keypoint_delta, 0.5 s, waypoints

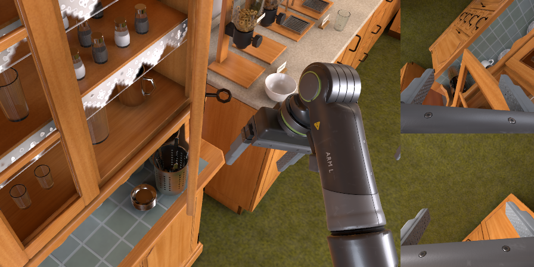R 822 1132 882, 0 100 0, -99 0 -16, 110. L 134 589 433, -33 94 6, -94 -32 -12, 94. Camera 2092, 4 77 64, 100 -5 0

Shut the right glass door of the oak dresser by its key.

R500500500500500501500500501 L518503486470426519328436503
